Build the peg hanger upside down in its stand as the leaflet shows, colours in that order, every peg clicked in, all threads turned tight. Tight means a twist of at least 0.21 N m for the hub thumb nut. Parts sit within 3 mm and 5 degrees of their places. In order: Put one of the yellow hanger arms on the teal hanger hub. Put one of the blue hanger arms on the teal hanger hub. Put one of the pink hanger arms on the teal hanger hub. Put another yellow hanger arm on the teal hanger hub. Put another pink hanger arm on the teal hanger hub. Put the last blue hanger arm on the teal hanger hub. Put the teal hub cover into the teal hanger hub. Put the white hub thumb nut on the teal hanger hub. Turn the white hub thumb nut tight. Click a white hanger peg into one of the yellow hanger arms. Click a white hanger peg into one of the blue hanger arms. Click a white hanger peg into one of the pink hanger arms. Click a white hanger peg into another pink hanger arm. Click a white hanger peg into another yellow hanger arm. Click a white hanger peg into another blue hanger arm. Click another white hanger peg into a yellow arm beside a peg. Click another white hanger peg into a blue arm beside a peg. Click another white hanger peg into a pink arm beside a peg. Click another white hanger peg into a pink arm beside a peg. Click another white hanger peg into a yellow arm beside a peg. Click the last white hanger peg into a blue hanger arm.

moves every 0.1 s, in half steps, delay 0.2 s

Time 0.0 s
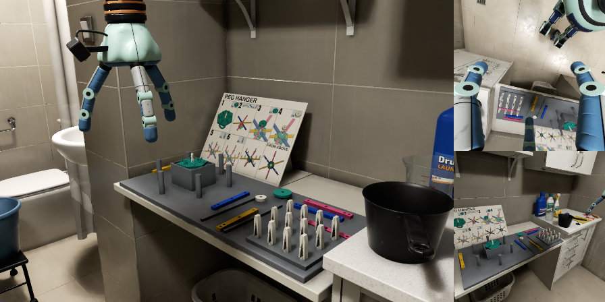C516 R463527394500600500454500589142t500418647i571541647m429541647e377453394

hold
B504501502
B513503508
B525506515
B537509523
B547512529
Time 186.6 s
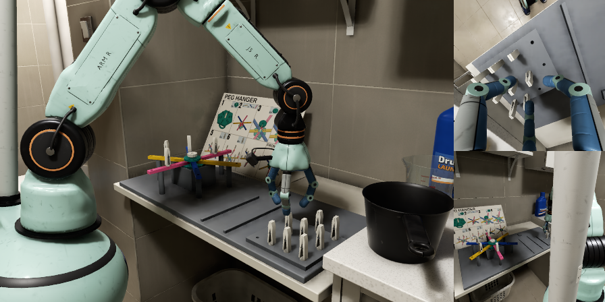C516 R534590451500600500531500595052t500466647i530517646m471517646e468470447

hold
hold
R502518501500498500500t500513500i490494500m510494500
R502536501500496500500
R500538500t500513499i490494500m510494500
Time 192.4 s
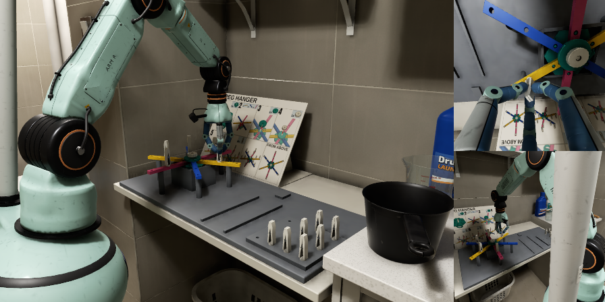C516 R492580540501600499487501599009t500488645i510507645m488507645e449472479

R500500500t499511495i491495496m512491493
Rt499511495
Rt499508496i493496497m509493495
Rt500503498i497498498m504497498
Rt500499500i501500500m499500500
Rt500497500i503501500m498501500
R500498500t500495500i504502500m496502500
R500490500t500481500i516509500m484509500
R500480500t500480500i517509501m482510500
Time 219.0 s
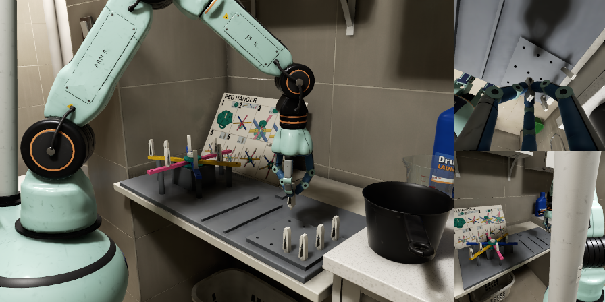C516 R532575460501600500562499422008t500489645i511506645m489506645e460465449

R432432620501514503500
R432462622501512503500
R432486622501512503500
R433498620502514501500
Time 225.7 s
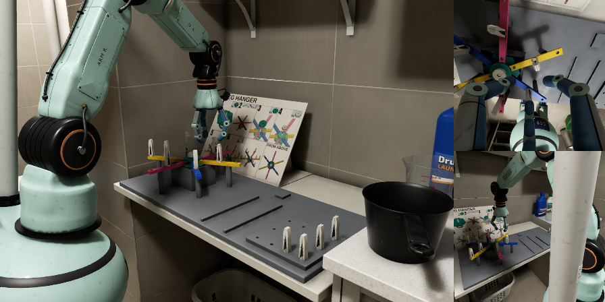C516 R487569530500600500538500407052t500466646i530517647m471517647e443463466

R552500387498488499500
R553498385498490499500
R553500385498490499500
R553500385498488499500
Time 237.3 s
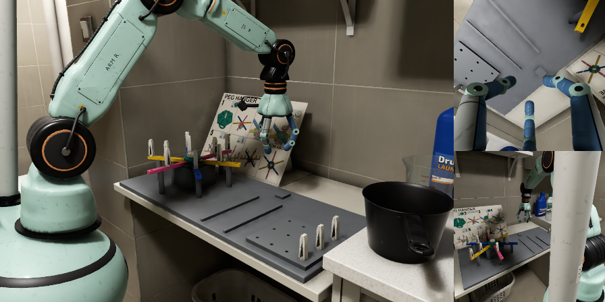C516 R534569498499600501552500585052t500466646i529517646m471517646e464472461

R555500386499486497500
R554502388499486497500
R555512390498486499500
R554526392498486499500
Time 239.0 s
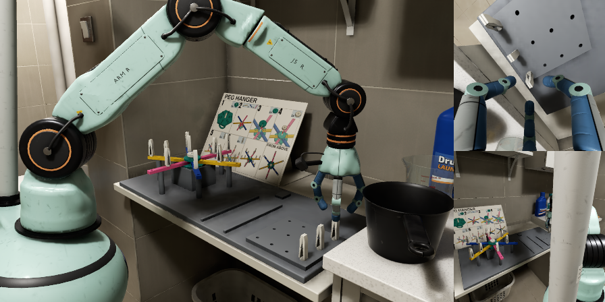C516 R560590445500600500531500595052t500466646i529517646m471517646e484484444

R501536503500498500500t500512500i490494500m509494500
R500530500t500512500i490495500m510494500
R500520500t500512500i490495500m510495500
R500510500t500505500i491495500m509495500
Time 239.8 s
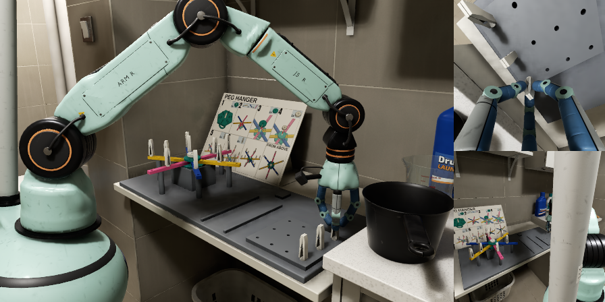C516 R560598445500600500530500595013t500486647i513507647m487508647e487488445

R500498500
R500490500t500510494i488494493m513491492
R497480501
R489470507500496500500i489494494
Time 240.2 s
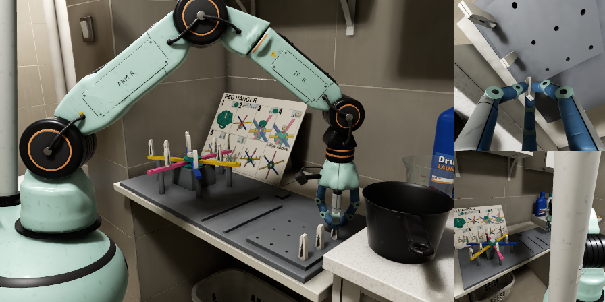C516 R560597445500600500530500595010t500488646i511506645m488508646e487487445

R477458517500490500500t500510495
R452430531500482500500
R430402547500474500500
R408396558500466500500t500511494i488494493m513490491
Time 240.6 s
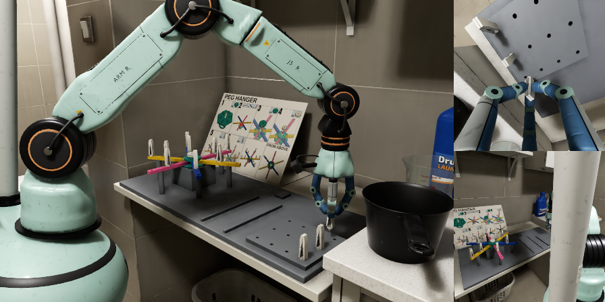C516 R554587449501600500523500597010t500488646i511506645m488508646e479479446

R396406568499462502500t500512494i486493492m515489490
R391436571499460502500t500514493i484492491m517488489
R388466572501458503500t500515492i484491490m517488488
R389488570501458503500
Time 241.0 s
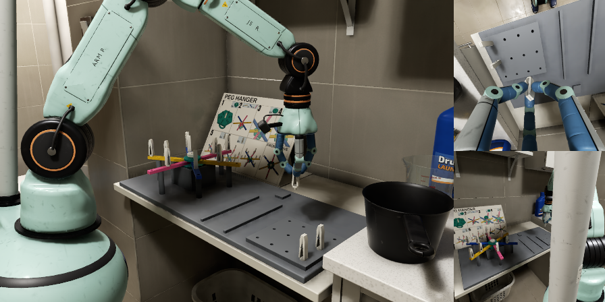C516 R533568463502600500496500600009t500488646i511506645m488507646e457464449

R389496570501458503500
R388500572499458502500
R388500572499458502500
R388500572501458503500
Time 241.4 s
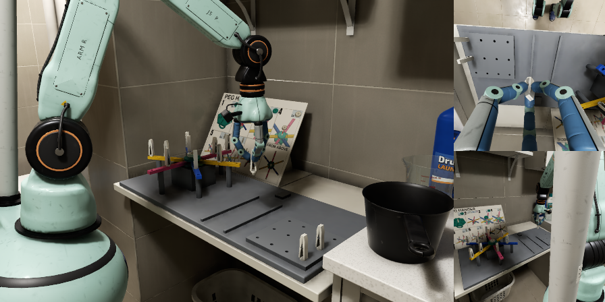C516 R509567479501600500465501594009t500488646i511506645m488507646e440457450

R388500572501458504500
R388500574501458503500
R390500573501458503500
R388500574501458503500
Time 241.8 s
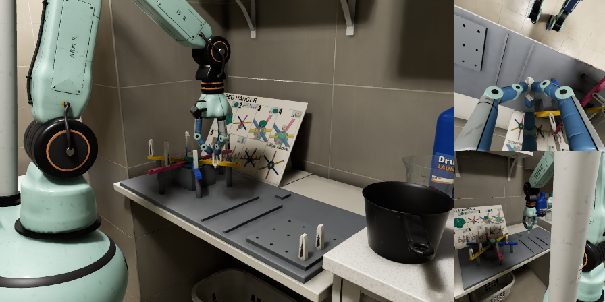C516 R485566494501600500438501578009t500488646i511506645m488507646e430455447

R388500572501458503500
R388502572501458503500i484492490m517487488
R391502571501460503500
R402504564501464503500
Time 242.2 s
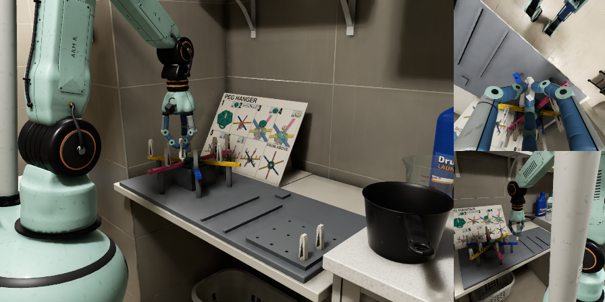C516 R460566510501600499417501555009t500488646i511506645m488507646e427454447

R418510555501470503500
R441524540501478503500
R463536525501486503500
R483532511
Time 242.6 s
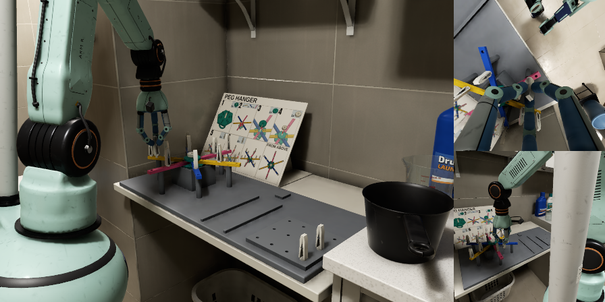C516 R443569521501600499406501535009t500488646i510506645m488507646e428455453

R495522502501498503500t500513493i488493493m514488490
R500510500t500511494i490494494m512489491
Ri491495495m511489492
hold
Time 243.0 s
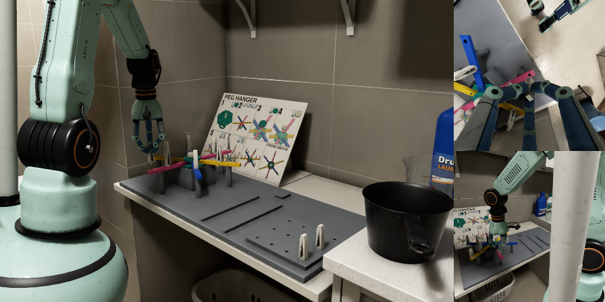C516 R441574523500600500405500533009t500488646i510506645m488507646e428456457

hold
hold
R500506500500508500500
R501514498500516500500
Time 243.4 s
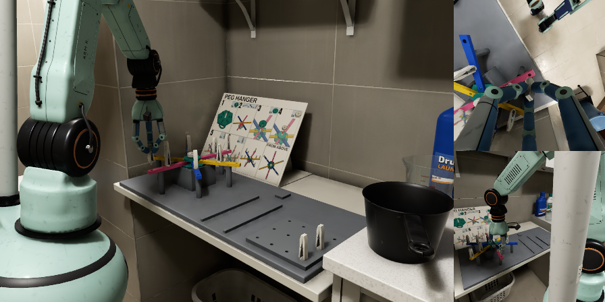C516 R441574523500600500405500533010t500488646i510506645m487507646e428456457

R501516498
R500512500
R499510502
R499510502
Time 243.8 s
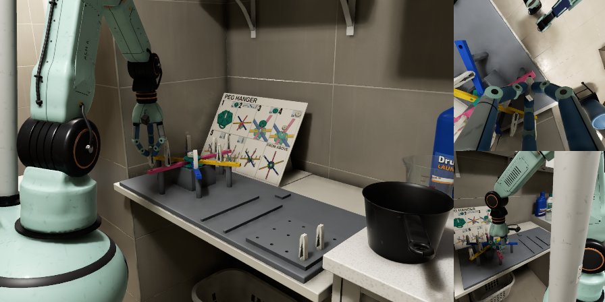C516 R441577523500600500408500539010t500488646i510506645m487507646e429457459

R499510502
R500510500
R500508500i491494495m514490492
Rt499513493i489493494m516489490
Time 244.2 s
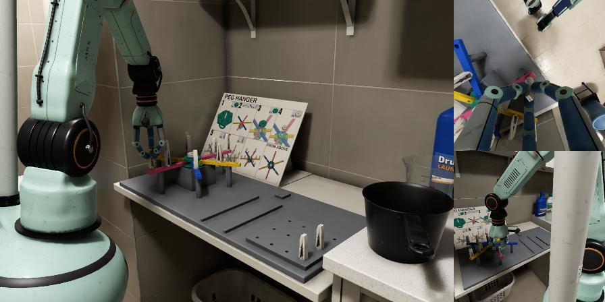C516 R441579523500600500408500539010t500488646i510506645m487507646e429457460

Rt499515492i488491492m517488488
Ri487491492m518487488
hold
R498510499t499515491
R498514499
R499514497
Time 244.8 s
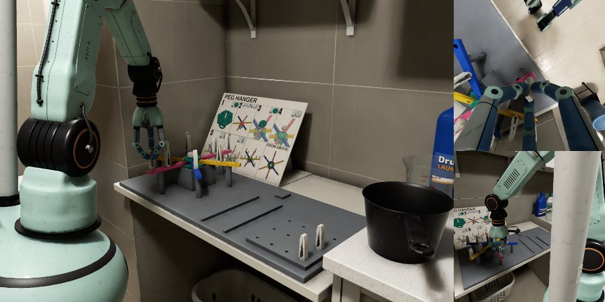C516 R441579523500600500408500539009t500488646i510506645m487507645e429458461

R501514498
hold
hold
R498504499
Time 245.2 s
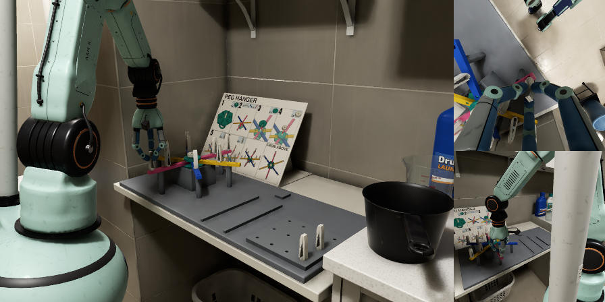C516 R441581523500600500408500539009t500488645i510506645m488507645e429458461

R498500499
R500500500
hold
Rt499511495i494495497m513490492
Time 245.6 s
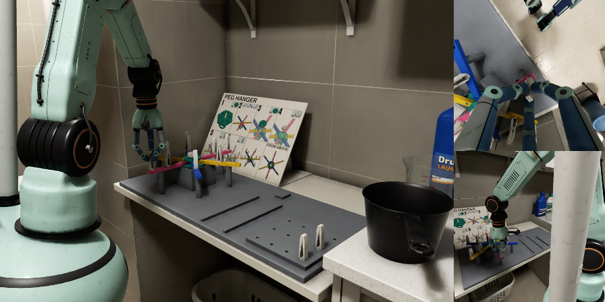C516 R441580523500600500408500539009t500488645i510506645m488507645e429458461

Rt499511495
Rt499508496i495496498m510492494
Rt500503498i498499499m504497498
Rt500499499i500500499m499500500
R499500502t500497500i502502500m497502500
R499498502t500496500i504503500m496502500
R500492500t500482500i516510501m485509500
R501482498t500480501i517509501m485509501
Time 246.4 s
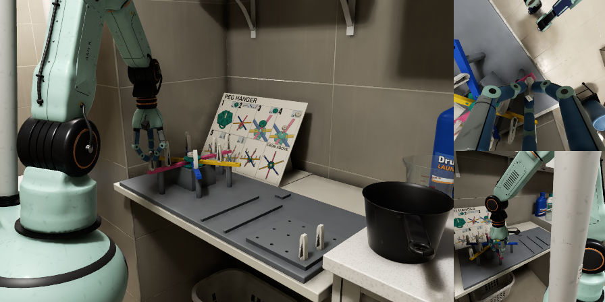C516 R440580523500600500408500539015t500485646i512508645m485508646e429458461

R503470497t500485501m488507501
R508464495
R525466479500504500500t500499500
R545470463500506500500
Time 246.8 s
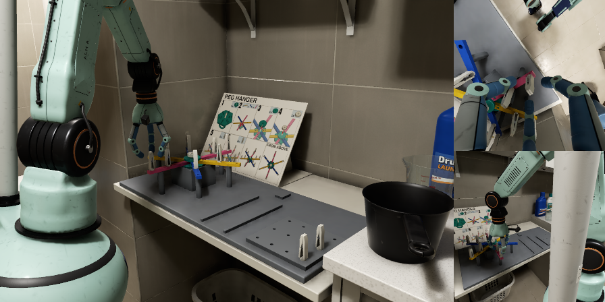C516 R441574522500600500408500539050t500466647i528516646m471516647e428456457

R569482444500508500500
R589496431500510500500
R600500419498512499500
R603500416498514499500
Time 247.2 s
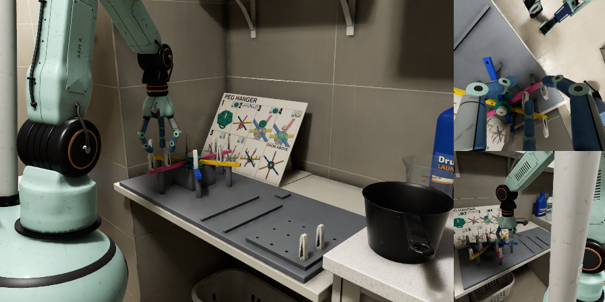C516 R456570511499600501410499545051t500466647i529517646m471517647e428454448

R606502415499514497500
R606502415499512497500
R608500416499512497500
R608500416497514497500
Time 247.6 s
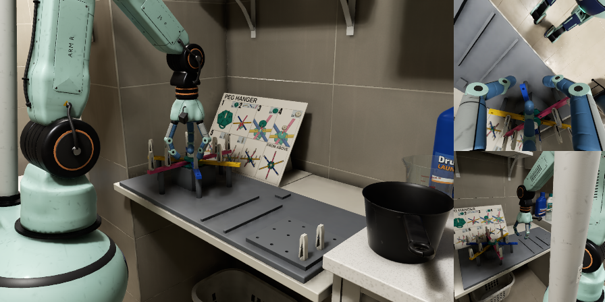C516 R478570492499600501415498553052t500466647i529517646m471517647e428454446

R608502414496514499500
R606502415498512499500
R608502414499512497500
R606502413497514497500
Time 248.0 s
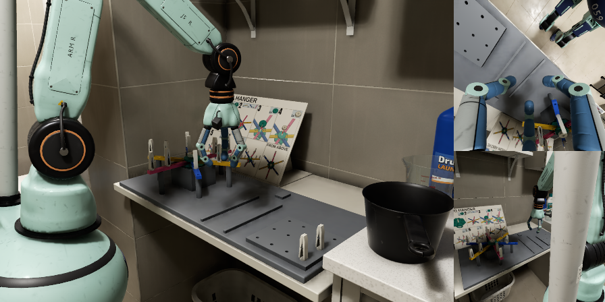C516 R501570474498600501421498561052t500466647i529517646m471517647e437456448

R606502415497514497500
R608502416497512497500
R608510414498512499500
R605522417498514499500
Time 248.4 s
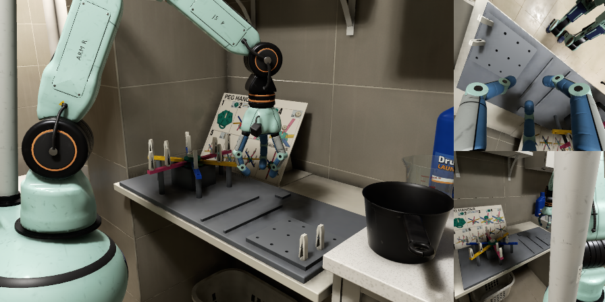C516 R524570455499600501427499569052t500466647i529517646m471517647e452461447

R596546424499512497500
R581568436499510497500
R557574455499508497500
R533564474
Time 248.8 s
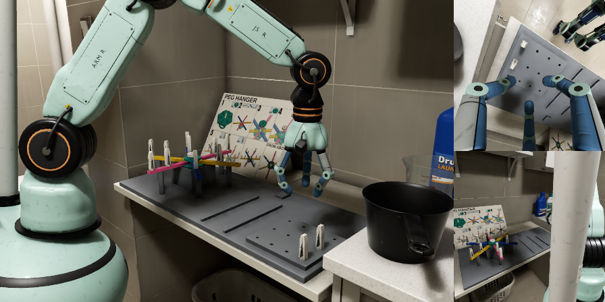C516 R544579439499600501434499575052t500466647i529517646m471517647e471472442

R515546488
R505528498
R500512500
R500504500
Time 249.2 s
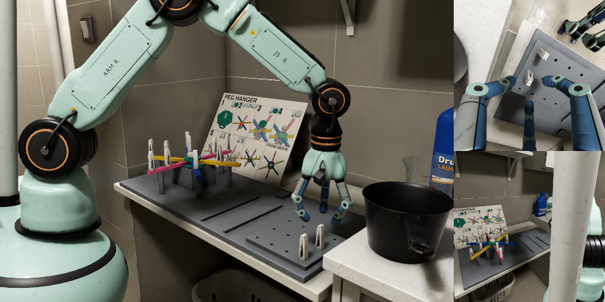C516 R549589435499600501435499576052t500466647i529517646m471517647e478477440

hold
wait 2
R500518500500498500500t500512500i490495500m511494500
R500536500500494500500
R500538500t500512500i490494500m511494500
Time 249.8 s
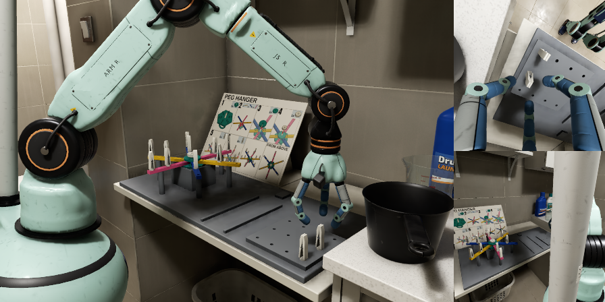C516 R549590435500600500435500576051t500466647i529517646m471517647e479478440

R498530499t500512500i490494500m511494500
R498518499t500511500i490494500m510494500
R500510500t500505500i491495500m505497500
Rt500504500i495497500m505498499
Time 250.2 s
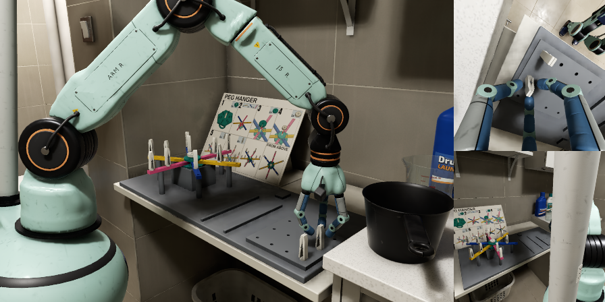C516 R549598435500600500433500574018t500484647i516509647m485508647e481481440

Rt500503498i497498498m505497497
Rt500510495i490494493m513493493
Rt500514492i483491488m519490488
Rt500509496i488494493m513493493
